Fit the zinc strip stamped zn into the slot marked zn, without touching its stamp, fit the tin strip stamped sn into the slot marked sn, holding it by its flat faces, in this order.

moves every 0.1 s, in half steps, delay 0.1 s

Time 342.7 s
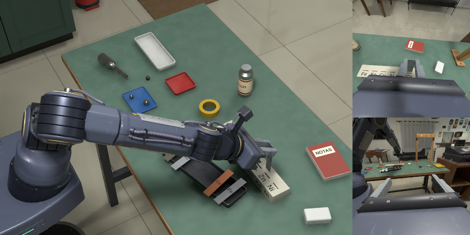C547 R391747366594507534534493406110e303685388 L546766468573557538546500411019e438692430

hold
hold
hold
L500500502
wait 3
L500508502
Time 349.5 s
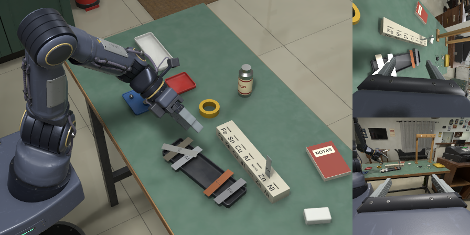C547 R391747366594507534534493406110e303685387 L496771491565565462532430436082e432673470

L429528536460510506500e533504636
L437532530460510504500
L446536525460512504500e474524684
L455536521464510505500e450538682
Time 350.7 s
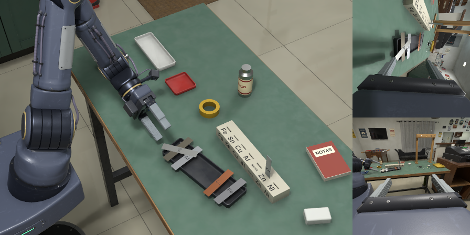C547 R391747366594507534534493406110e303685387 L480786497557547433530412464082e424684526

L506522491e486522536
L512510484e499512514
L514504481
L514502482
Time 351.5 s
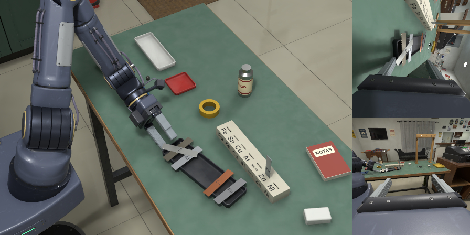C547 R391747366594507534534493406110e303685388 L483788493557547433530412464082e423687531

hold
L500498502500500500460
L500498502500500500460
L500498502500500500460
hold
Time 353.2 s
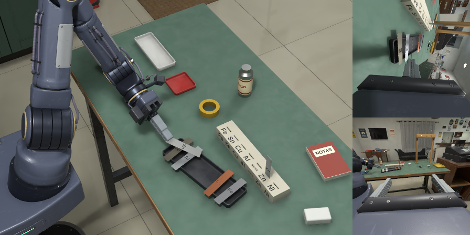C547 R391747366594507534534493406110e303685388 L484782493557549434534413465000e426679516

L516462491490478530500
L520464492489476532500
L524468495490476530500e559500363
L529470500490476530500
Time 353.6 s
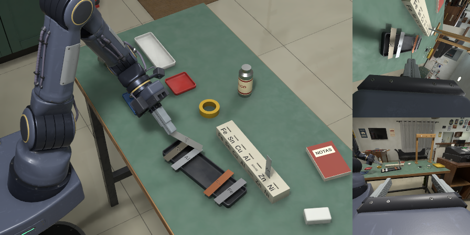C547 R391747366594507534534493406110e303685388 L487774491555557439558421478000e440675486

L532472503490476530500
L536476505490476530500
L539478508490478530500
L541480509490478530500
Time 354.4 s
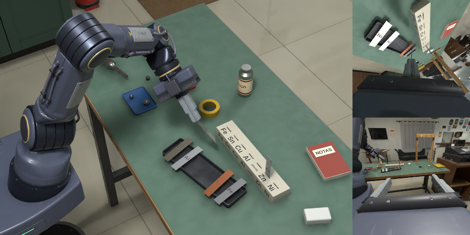C547 R391747366594507534534493406110e303685388 L503766494546571447587453511000e447679469

L555492522492476529500e534516513
L557494522492476529500e548526504
L561496523491476531500e563538501
L560498525490478530500e569548500
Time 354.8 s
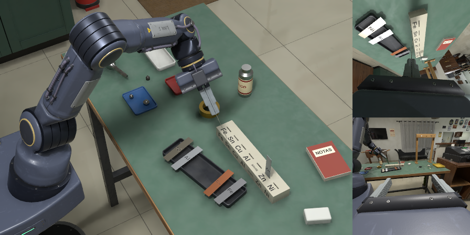C547 R391747366594507534534493406110e303685387 L516765498538577449592474529000e454682472

L562500527490478530500
L554504526490478527500
L533502517494486517500
hold
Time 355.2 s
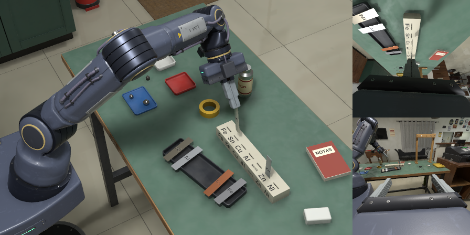C547 R392747366594507534534493406110e303685387 L530765503527581448589500546000e470695474

hold
hold
hold
hold
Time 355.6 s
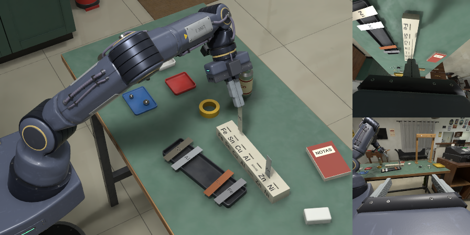C547 R392747366594507534534493406110e303685387 L530765504527581448588500547000e470695474

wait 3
L492506498
L487514495498500500500
L485518493
L487518495498500500500
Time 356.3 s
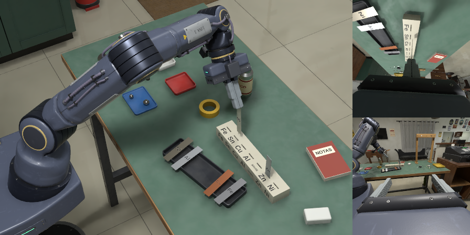C547 R392747366594507534534493406110e303685387 L529767503527581448588501547000e470694473

L490516498
L496510501
L495504505
L494500507
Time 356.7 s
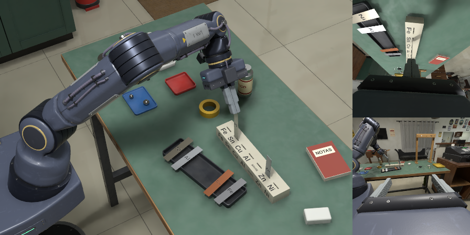C547 R392747366594507534534493406110e303685387 L527770502527580447588501547000e470695473

L498502502504500503500
L500506498507500504500
L500504498507500504500
hold
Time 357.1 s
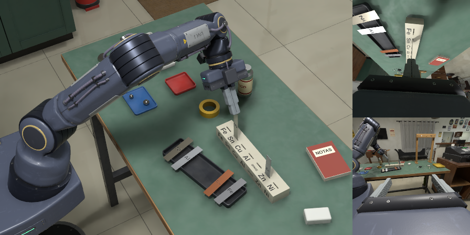C547 R392747366594507534534493406110e303685387 L528771502526582449588501547000e470695472

hold
hold
L499506496507500504500
L502512492513500507500
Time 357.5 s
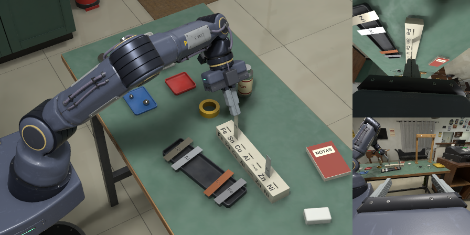C547 R392747366594507534534493406110e303685387 L528772502526583450588501547000e470695471

L502516492
L500518498
L498516502
L498510502
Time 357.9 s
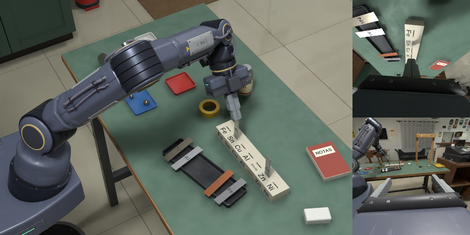C547 R392747366594507534534493406110e303685387 L528776501523586455588501547000e471697469

L498504500
hold
hold
L498502500500500500520
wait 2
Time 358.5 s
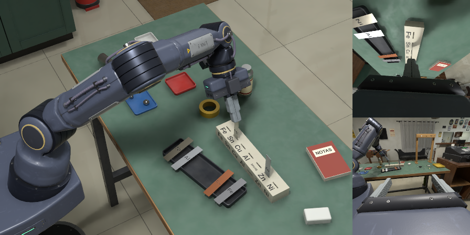C547 R391747366594507534534493406110e303685387 L528776501523586455588501547000e472697469

hold
hold
hold
L498496502
hold
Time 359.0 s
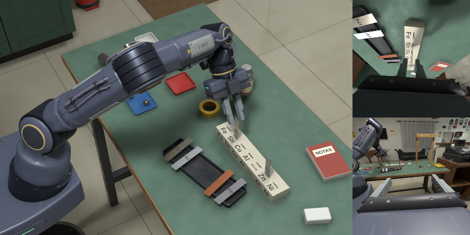C547 R392747366594507534534493406110e303685387 L528777501523586455588501547020e472697469

hold
hold
L496476501
L492454498500500500540
L477444491500500500540
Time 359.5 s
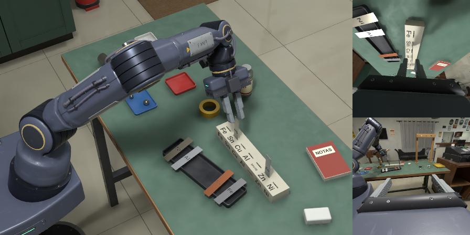C547 R392747366594507534534493406110e303685387 L528772501523586455588501547020e469695469

L461450482500500500540e452460484
L447454472500500500540e439456479
L438454466500500500540e430454475
L433456468e430460471
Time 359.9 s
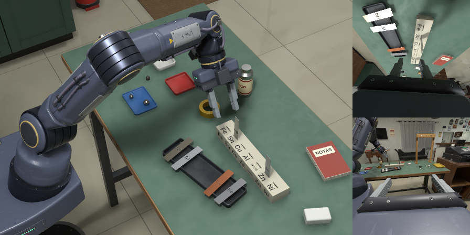C547 R392747366594507534534493406110e303685388 L518762495523586455588501547059e457686465

L437460470
L461474482
L485488493
hold
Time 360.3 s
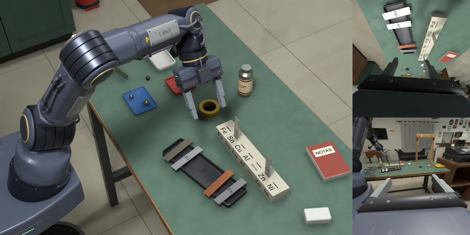C547 R391747366594507534534493406110e303685387 L509756491524586455588501547070e449682459

hold
hold
hold
hold
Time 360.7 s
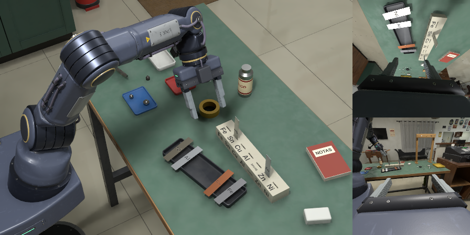C547 R391747366594507534534493406110e303685387 L509757491523586455588501547070e449682459

hold
hold
hold
hold
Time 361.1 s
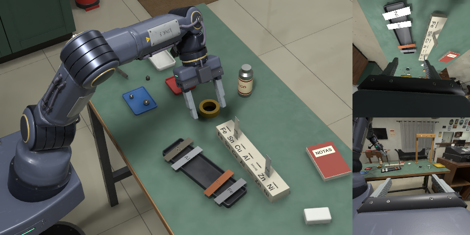C547 R391747366594507534534493406110e303685387 L510757491523586455588501547070e449682460

hold
hold
hold
hold
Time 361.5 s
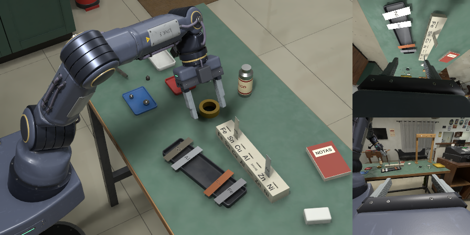C547 R391747366594507534534493406110e303685387 L510757491523586455588501547070e449682460

done
